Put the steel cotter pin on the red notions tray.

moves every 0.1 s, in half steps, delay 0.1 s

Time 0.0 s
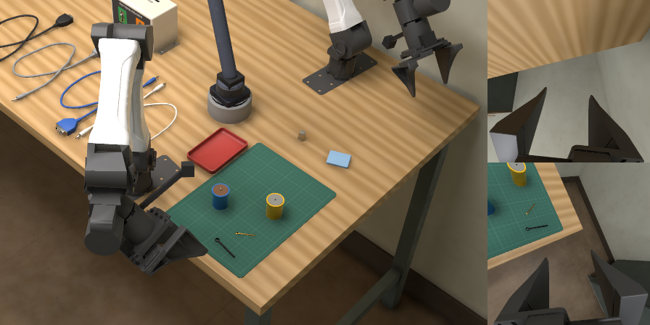C546 R491790474565575490541454421075 L613791582537575446590484539075

hold
R497506517489490518500
R493516542471476546487
R490518569448458570500
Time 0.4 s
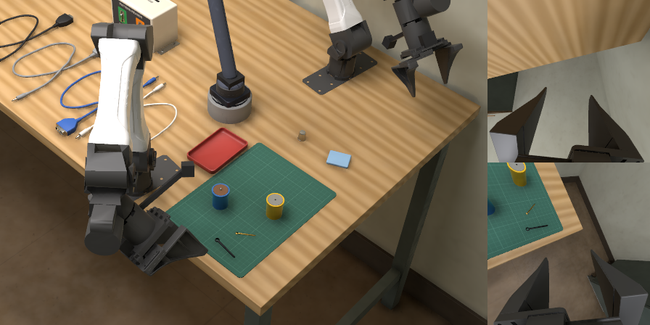C546 R491790474564576490543454422064 L613791582537575446590484539075

R490516592428444587487
R488512596418434588500
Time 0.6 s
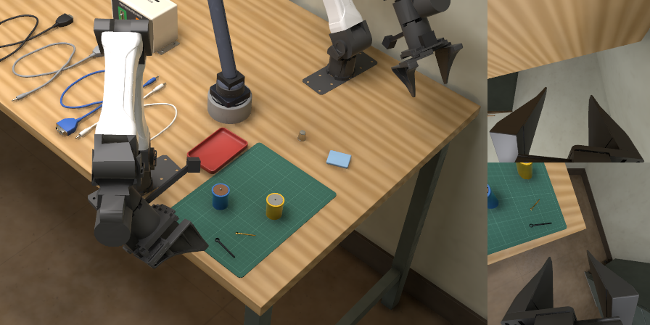C546 R492790480554583487558452434051 L613791582537575446590484539075

R488514590415430582487
R491518585417426575500
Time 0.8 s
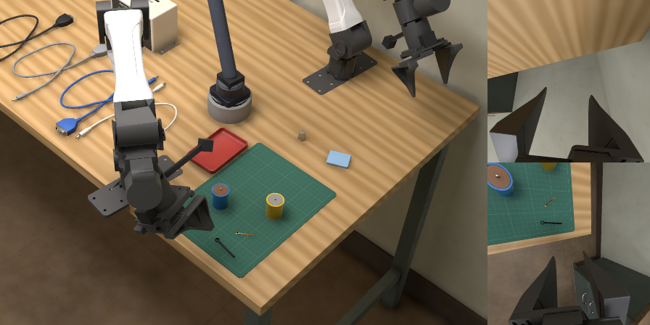C546 R495789491540588474580453464036 L613791582537575446590484539075

R497522582418422565488
R500524579420418555500
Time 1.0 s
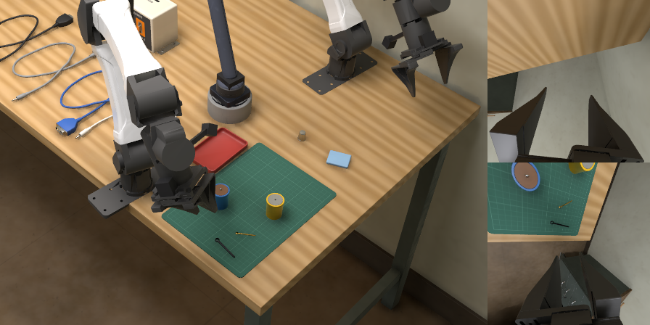C546 R496790497536587467589458485026 L613791582537575446590484539075

R502524572422414548490
R505522567425414540500
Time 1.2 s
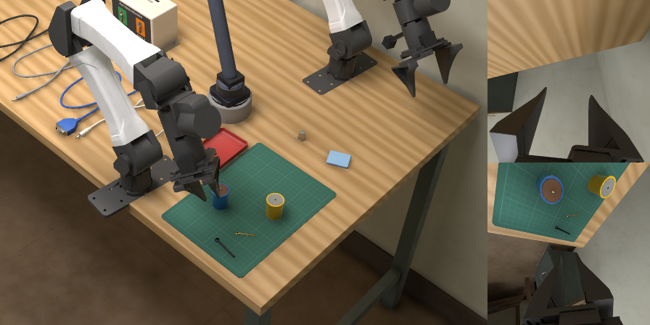C546 R498791506536584460593467516015 L613791582537575446590484539075

R508522567429414533500
R508522558441426528500
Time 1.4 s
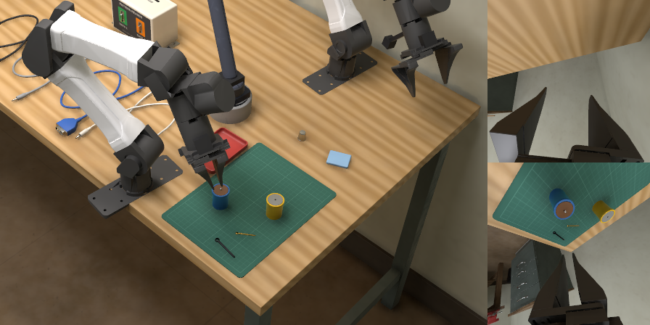C546 R500792514541580457587479544014 L613791582537575446590484539075

R503524544455442522500
R499522525470464517500
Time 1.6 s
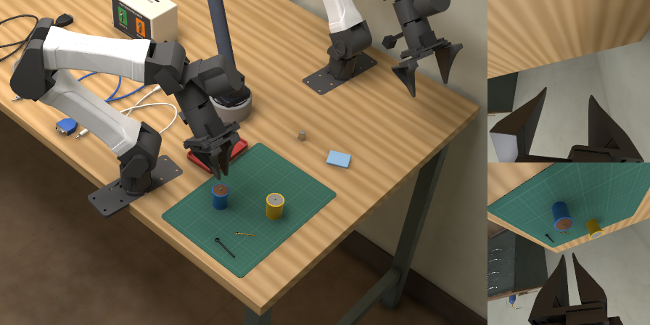C546 R502794522548576457573492568014 L613791582537575446590484539075

R495520510481482512500
R496516501490492510500
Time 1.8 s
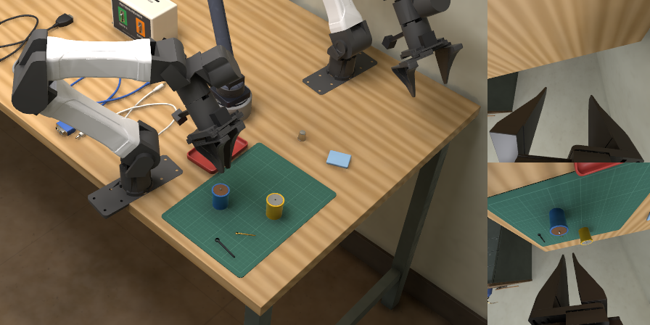C546 R502795523549576457568498573014 L613791582537575446590484539075

hold
hold
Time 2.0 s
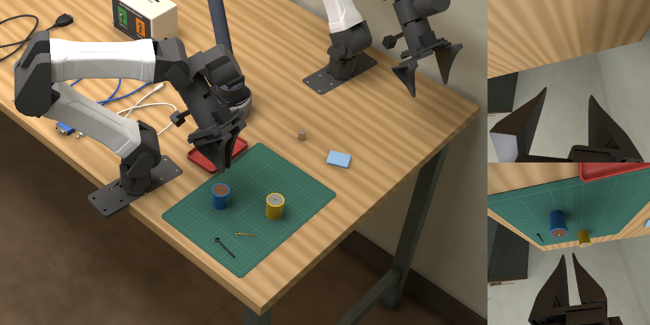C546 R502796524548576456567499574014 L613791582537575446590484539075

R496508496
hold
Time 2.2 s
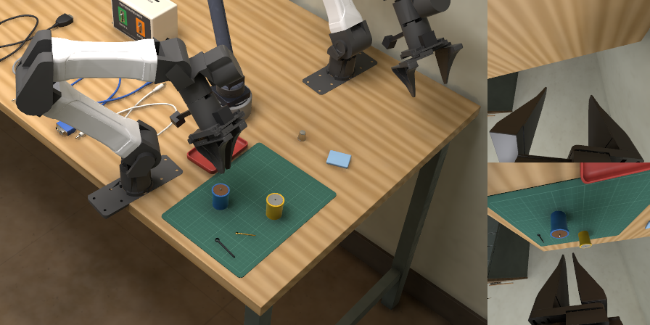C546 R502796524548576456567500574014 L613791582537575446590484539075

hold
R497518491501498501500
R499536484507498499500
R498552480511500500500
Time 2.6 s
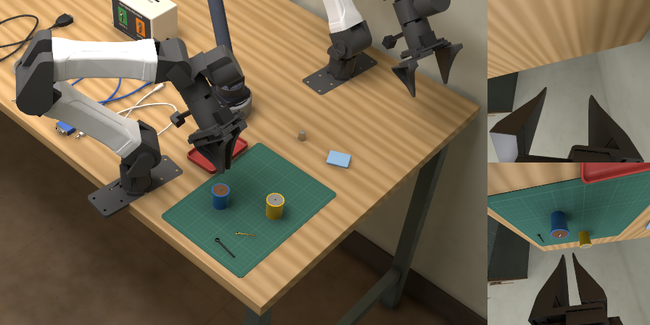C546 R501797522547576456569500573014 L613791582537575446590484539075

R499558484513500502500
R502546493510498502500
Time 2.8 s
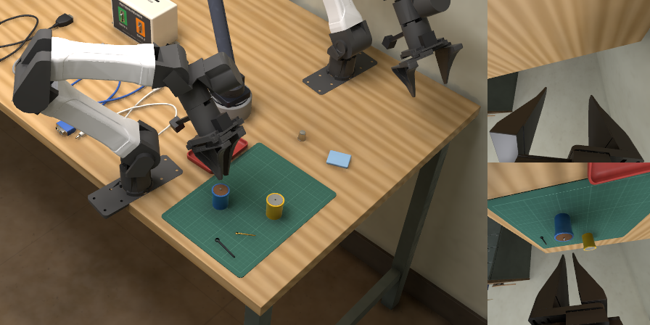C546 R500802520544578456571499570014 L613791582537575446590484539075

R506530500507496502500
R506514503
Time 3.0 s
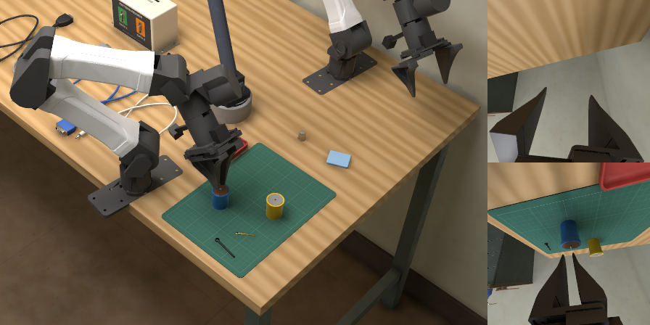C546 R499804520544580458571498570014 L613791582537575446590484539075

R506508503
hold
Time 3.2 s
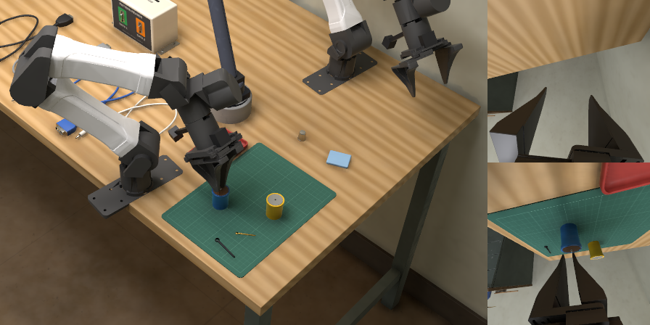C546 R500804520544580459570498571014 L613791582537575446590484539075

R501508501500498500500
hold
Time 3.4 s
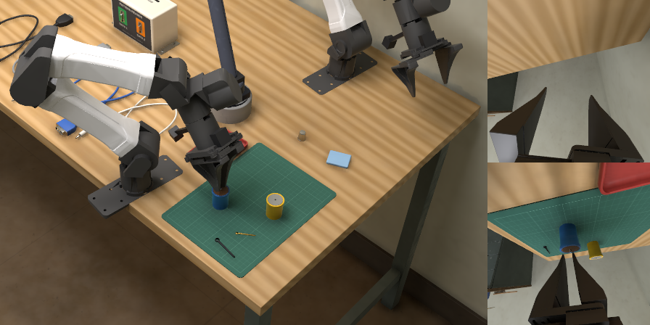C546 R500804520545580459570497571014 L613791582537575446590484539075

hold
R503510503501498499500
R508512509506496497500
R508514512
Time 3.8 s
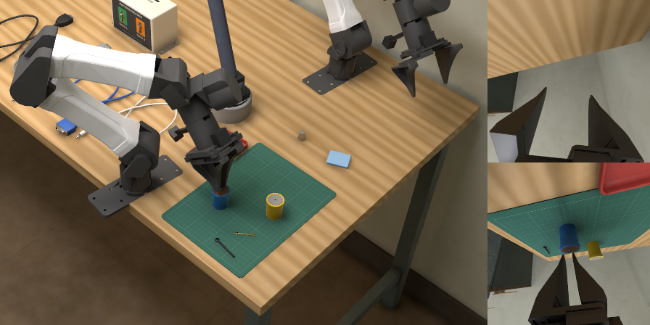C546 R500805520545580459570497571014 L613791582537575446590484539075

R507512510
R504510507
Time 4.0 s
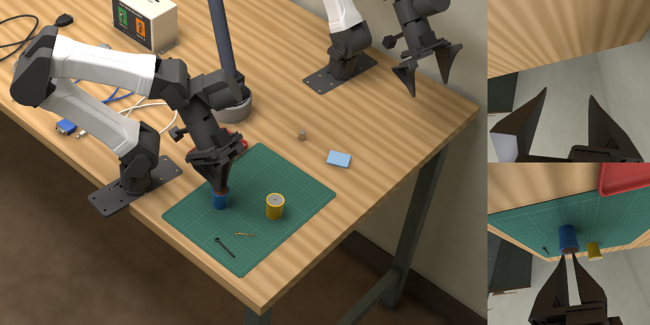C546 R500805521545580460570496572014 L613791582537575446590484539075

hold
hold
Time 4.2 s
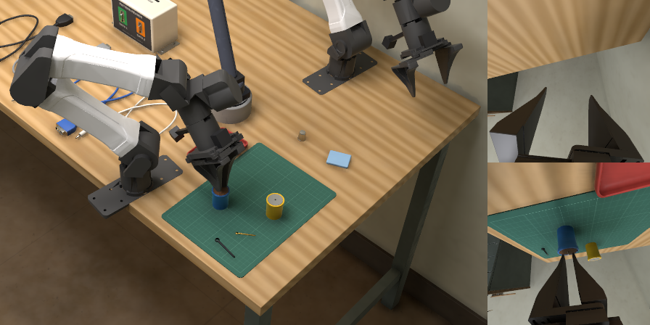C546 R501805521546580461569495572014 L613791582537575446590484539075

hold
R500508503501498499486
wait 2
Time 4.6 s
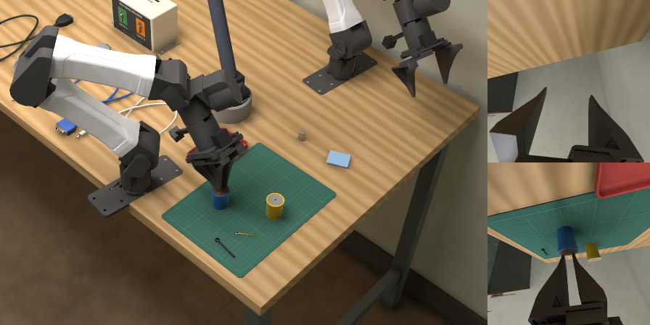C546 R500805521546580461569495572014 L613791582537575446590484539075

hold
R503506503
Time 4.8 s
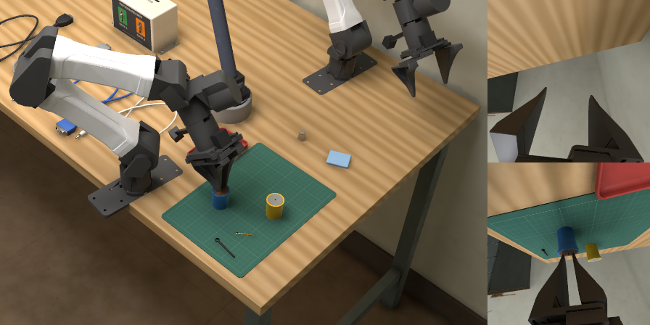C546 R500805521546580461569495572004 L613791582537575446590484539075

hold
hold
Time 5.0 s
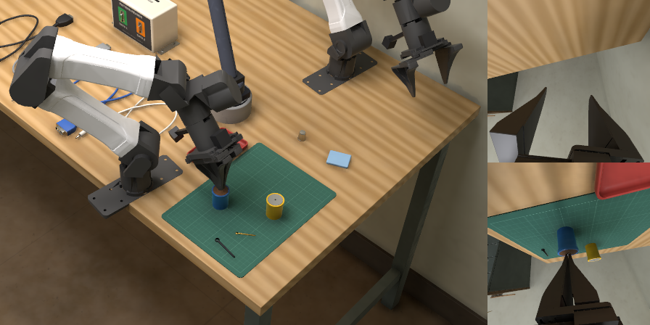C546 R500805521546580461569495572002 L613791582537575446590484539075

R501500501500500500500
R499488501
R496478501500500503500
R493466501500500506500
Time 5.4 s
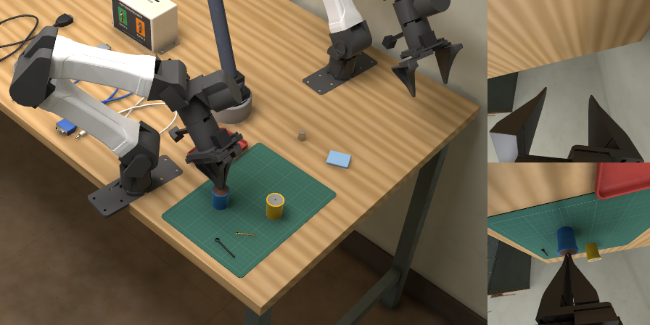C546 R500805521546580461569495572002 L613791582537575446590484539075

R496454501
R499452501500500503500
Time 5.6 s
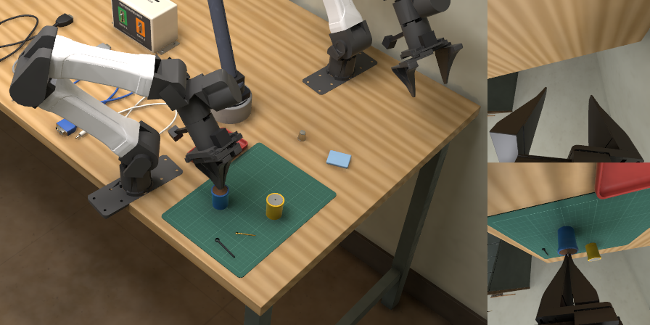C546 R500803521545580461569496572002 L613791582537575446590484539075

R499462501500500500500
R499474501
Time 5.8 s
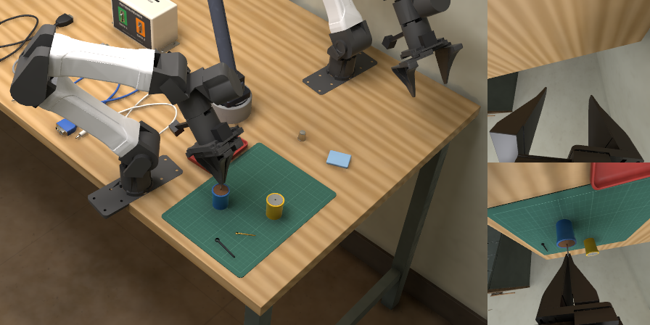C546 R501799521546580461569495572002 L613791582537575446590484539075

R500484500500500500500
R501488501
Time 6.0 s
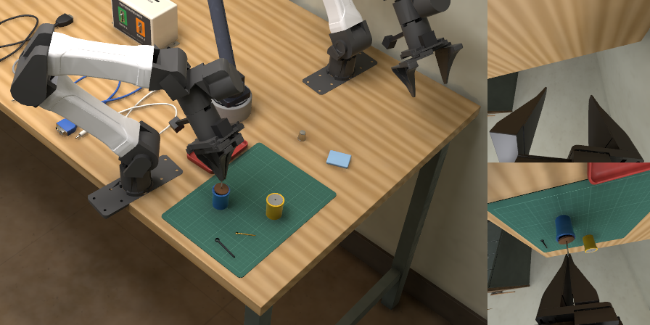C546 R501799521546580461569496572002 L613791582537575446590484539075

hold
hold
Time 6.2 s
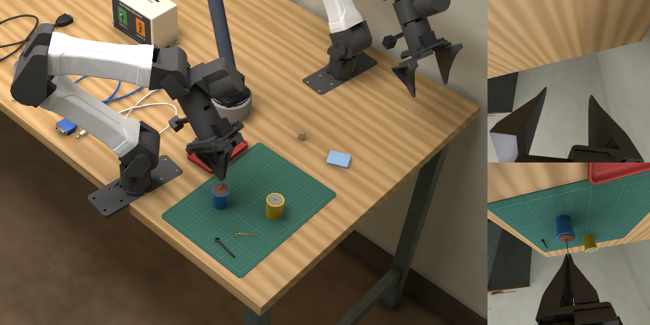C546 R501798521546580461569496572002 L613791582537575446590484539075

hold
hold
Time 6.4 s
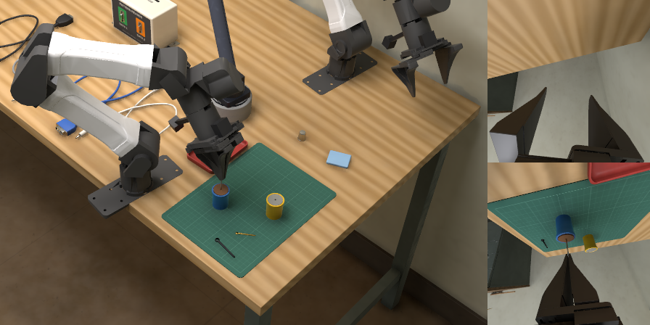C546 R501798521546580461569496572002 L613791582537575446590484539075

R494472503500500503500
R488456508501500504500
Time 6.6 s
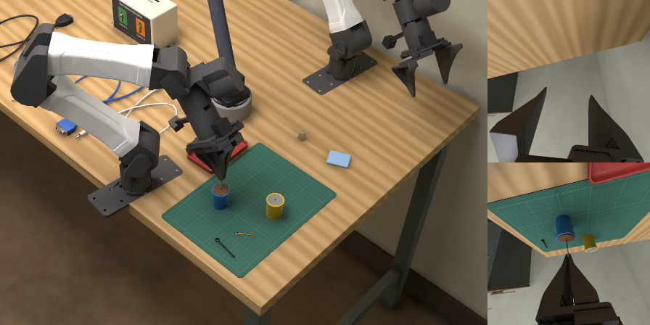C546 R500798521545580461569496572002 L613791582537575446590484539075

R484444523501496504500
R481448545503492506500
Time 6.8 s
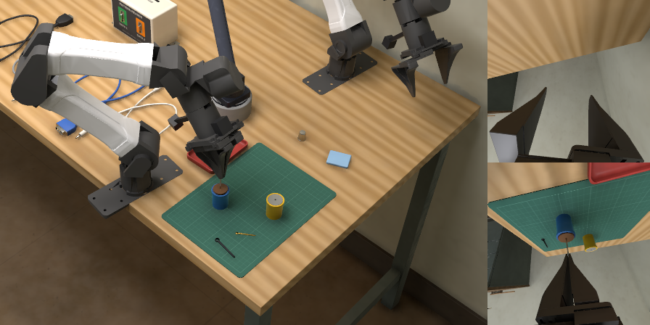C546 R501794522546580462568495573002 L613791582537575446590484539075

R475466578504478507500
R471488607505466509500
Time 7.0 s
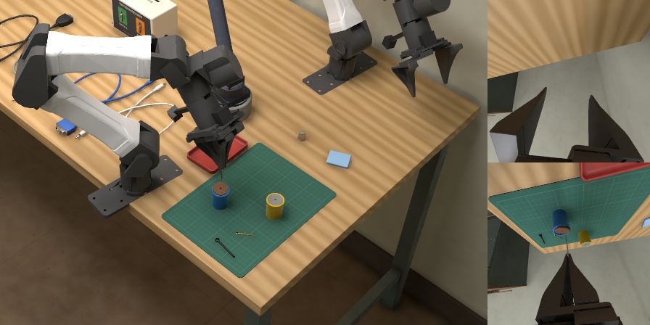C546 R501791526548580465564495576002 L613791582537575446590484539075

R469514625507456510500
R468534630508450512500
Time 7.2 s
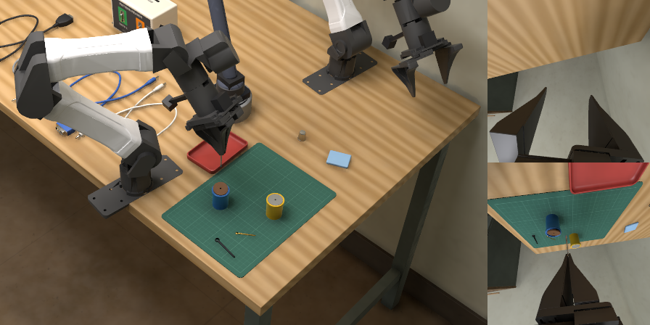C546 R499790535551581473553495585002 L613791582537575446590484539075

R474544631510446510500
R480550625514444509500
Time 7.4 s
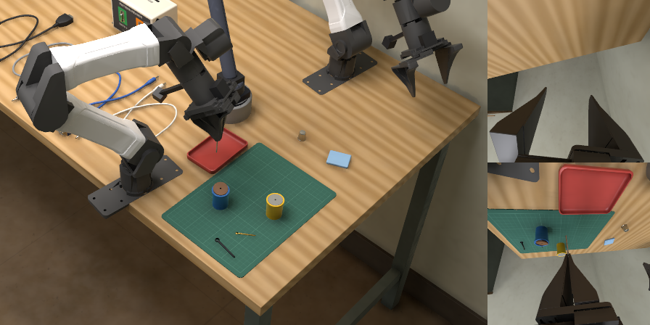C546 R496793548552584485536495593002 L613791582537575446590484539075

R485554599511450509500
R490546572510458505500
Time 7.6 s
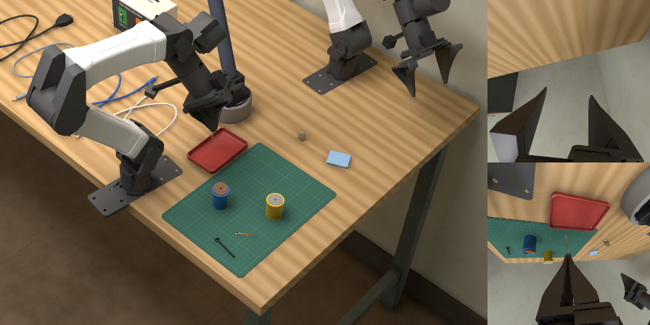C546 R494796553551585491525495597002 L613791582537575446590484539075

R494532544506472503500
R496520523
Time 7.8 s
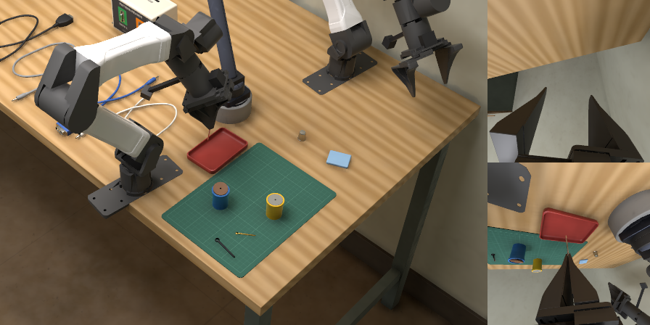C546 R493799558550586497517494598002 L613791582537575446590484539075

R497512511501490501500
hold
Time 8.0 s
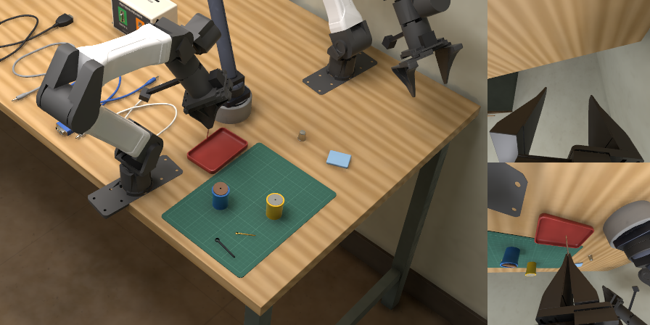C546 R493800560550586499513493599002 L613791582537575446590484539075

hold
hold
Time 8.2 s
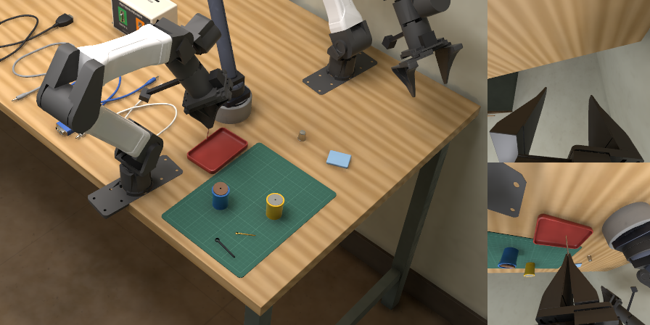C546 R493800560550586500513493599002 L613791582537575446590484539075

R504524499501488504509
R512540495503482506500
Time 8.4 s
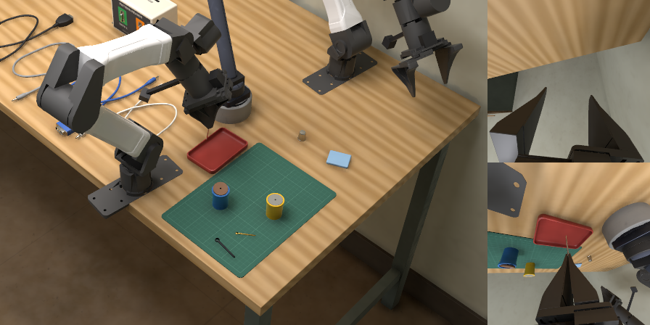C546 R493800560550587500512493599002 L613791582537575446590484539075

R526550492501482507500
R540546496
